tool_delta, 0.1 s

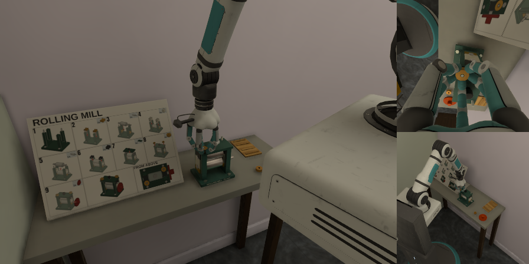R 18 416 685, 0 100 0, 33 0 94, 20, tips 0 -18 146, 17 -3 146, 10 14 146, -12 14 146, -18 -6 146. Base. Camera 1364, 0 46 89, 100 0 0

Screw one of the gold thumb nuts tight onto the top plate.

R499500499500500501486t500503498i495501498m497496498r503496498l506501497 B500500500
